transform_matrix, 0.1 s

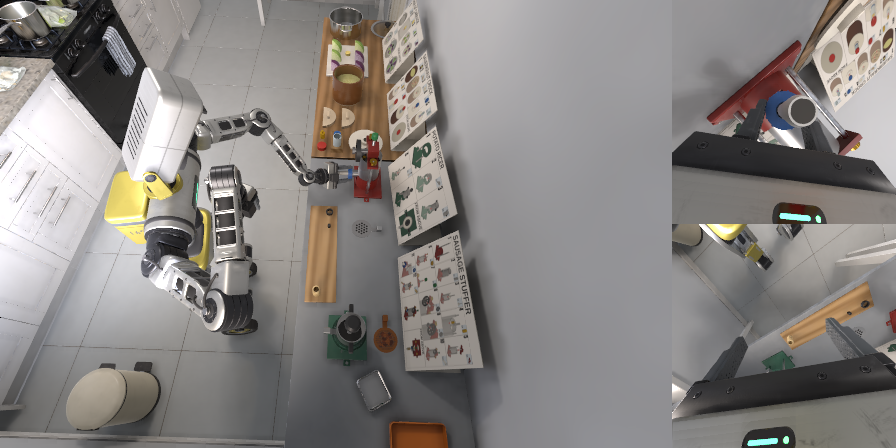R 260 -120 380, 0 0 -100, 50 87 0, 110. L 646 262 69, 92 25 -30, 10 59 80, 47. Base. Camera 436 -575 1161, 9 47 -88, 99 -14 3
right matrix: -0.866 0.499 0.002 0.260 0.499 0.866 0.005 -0.120 0.001 0.005 -1.000 0.380; gripper: 0.110
left matrix: -0.376 0.102 0.921 0.646 0.770 0.588 0.249 0.262 -0.516 0.802 -0.299 0.069; gripper: 0.047
base: 0.000 0.000 0.000

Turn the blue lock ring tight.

left matrix: -0.355 0.040 0.934 0.647 0.911 0.239 0.336 0.261 -0.210 0.970 -0.121 0.067; gripper: 0.041
